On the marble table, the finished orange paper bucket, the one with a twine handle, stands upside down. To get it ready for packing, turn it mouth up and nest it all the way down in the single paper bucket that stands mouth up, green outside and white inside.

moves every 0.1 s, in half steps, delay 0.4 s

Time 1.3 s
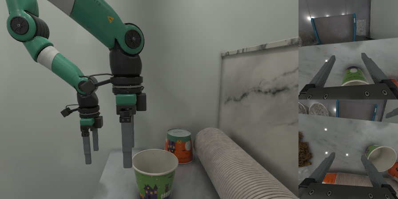C511 R489549342500600500495500600080e454444318 L450575390500600500495500600080e410468387

hold
B500504497
B499514491
B498529482
B497543473
B496554466
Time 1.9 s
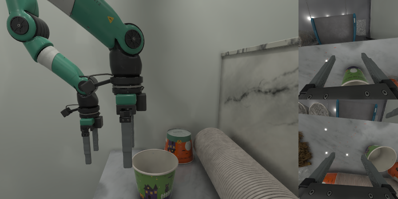C511 R489549342500600500495500600080e454444318 L450575390500600500495500600080e410468388

B496560462
B496563460
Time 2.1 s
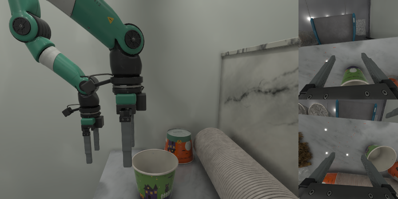C511 R489549345500600500498500600080e453445322 L451575393500600500498500600080e410468392

B496562460
B497557463
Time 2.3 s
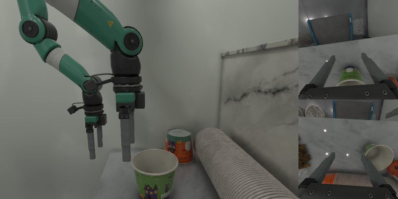C511 R488549352500600500502500600080e450445331 L452575402500600500502500600080e412468403

B497549468
B498537476
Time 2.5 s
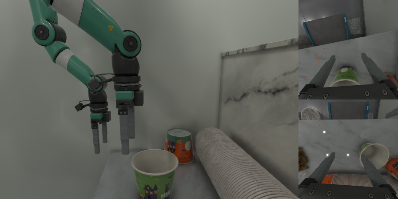C511 R487549361500600500508500600080e449445341 L454575413500600500508500600080e414468415

B498524485
hold
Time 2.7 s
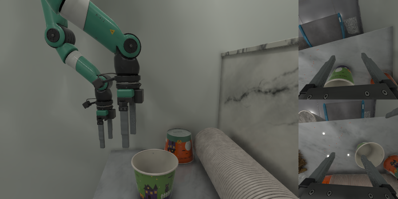C511 R487549369500600500514500599080e447445351 L456575422500600500514500599080e417468427

hold
hold
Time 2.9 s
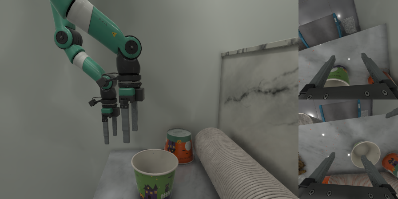C511 R487549374500600500517500598080e447445358 L459575429500600500518500598080e419468435

hold
hold
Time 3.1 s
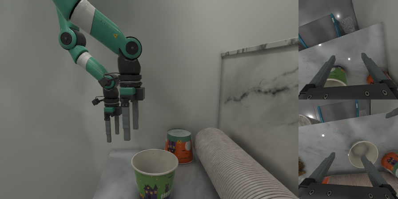C511 R487549376500600500519500598080e447444360 L460575431500600500519500598080e420468438

R503500499501498498497 L503502499499502497496
R513502500501490494500e510488503 L518506496496506482500
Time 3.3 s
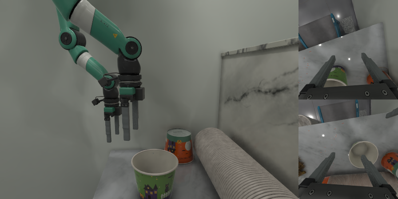C511 R487549375500600500518500598080e447444360 L459575430500600500518500598080e420468437

R527504501503480486500 L537512495494514465492
R544506503503466477496e489514492 L560510498493520444500
R554506504503456470494 L579500506498526431496
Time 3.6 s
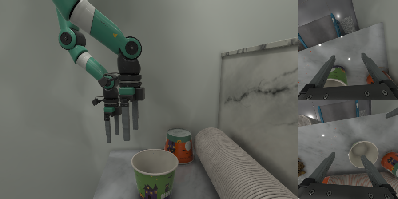C511 R487549375500600500518500598080e447445360 L459575430500600500518500598080e420468437

R560504502501448464500 L585480518506530424500
R566500503499444459500 L590460527515534420496
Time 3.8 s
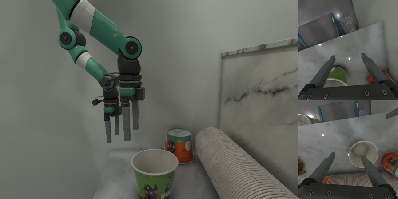C511 R488549375501600500516499599077e448443360 L461576430505600499520500598073e418468438

R569496503497442455500 L590438532524536420500
R571492504494440452495 L587424533534540423495
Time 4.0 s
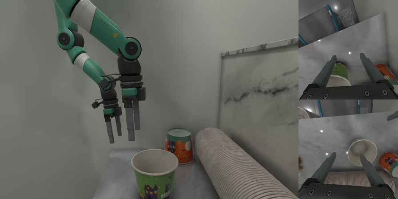C511 R492549376508600502506498600071e446446359 L466577430520598496526499597068e416468438

R572484502488438446500 L583412526541544427500
R572478502485436440497 L583408519549548433496
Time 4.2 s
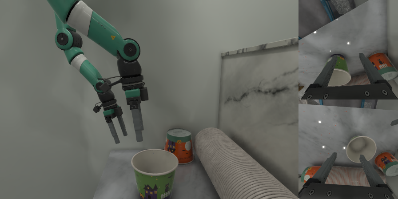C511 R496550376517598504491497600071e443449358 L473576431540592495533491594064e414468438

R565470501479436437500 L579412508552552444500
R561464501476438435497 L580420502557556453496
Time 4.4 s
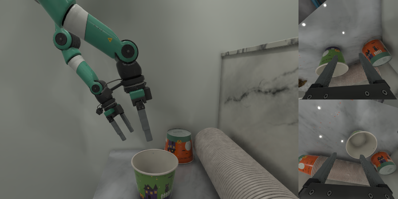C511 R502550376528596507474500597066e440451356 L480571434558581496539477589059e413468439

R554454501470442432500 L580436504561558467500
R546450499467446430497 L578452510564558477496
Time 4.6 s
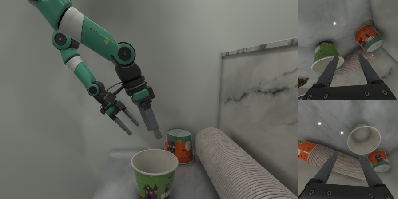C511 R508548376541591511458508591063e438453355 L487564436573568496543458580055e413468439

R533446497466452432500 L572464518567554486500
R524446493467460439500 L567472522565548489500
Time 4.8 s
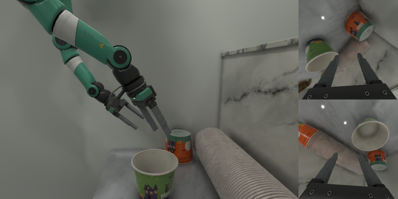C511 R513546376554583515445521581060e435456353 L494557436582557494546440566051e414468439

R519440490464466440497 L565474523564548491496
R518430487457468436500 L569470523568554491500
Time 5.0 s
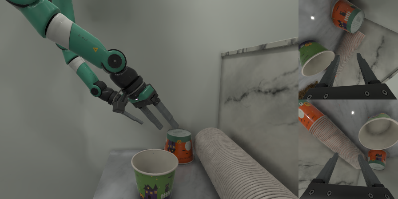C511 R518542377566573518439539569057e432457352 L500551437586550490549426546047e417468439

R518420483450468433500 L575464522574560489496
R517414482444468430500 L576462520577566491500
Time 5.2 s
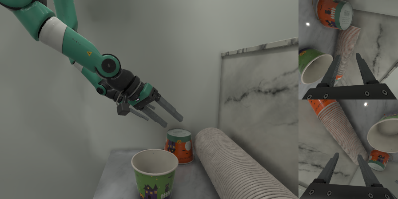C511 R521538376576561521439557556057e430459350 L506548438586549486551417524047e420468440

R515410485439470431495 L571464515578568494496
R512410490438472433500 L566466512577570496500
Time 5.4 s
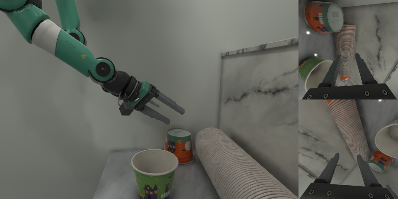C511 R522533376583550524444571544054e428460349 L511546440585549483550413502043e424467442

R508412493436474437497 L560470511575568499496
R506418497437476439500 L553474515573568503500
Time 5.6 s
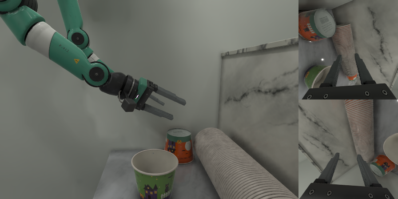C511 R524527374589537525456586528054e426461348 L518543442584550479545414475039e428467443

R505424498435476443497 L549474519573564507495
R504430500434478445500 L543474525573560512500
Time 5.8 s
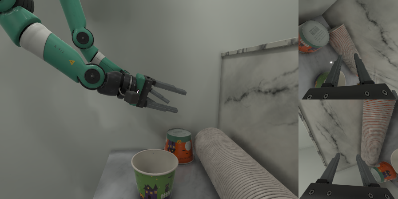C511 R525520373593524528472596509049e426461347 L524540443580554474536422449035e432465445

R504440500438478451497 L539472530569554514496
R504454500445482459500 L532474533562544515500
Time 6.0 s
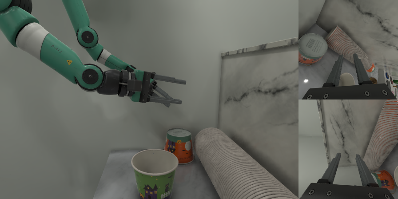C511 R526513373594513532490599490046e425462345 L529538443575559471524435428031e437464447

R504468500455486469500 L524476531550532513500
R503482499 L514484521
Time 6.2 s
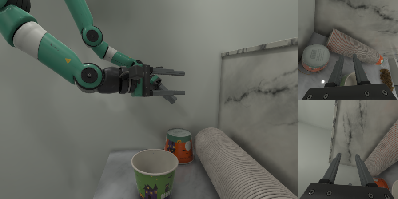C511 R526507373593504536507596472043e426462344 L533536445569567471510451413026e441462448

R500490500487496491500
hold
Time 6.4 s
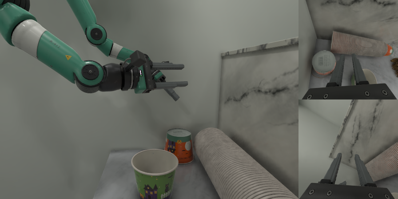C511 R527502373591498542522587456040e427461342 L536533447562575475498470405022e446460448

hold
hold
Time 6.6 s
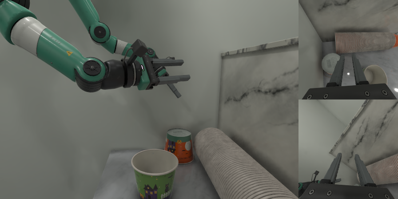C511 R527499373589496546531579446040e427461342 L538531450557580480490483402022e448459448

hold
hold
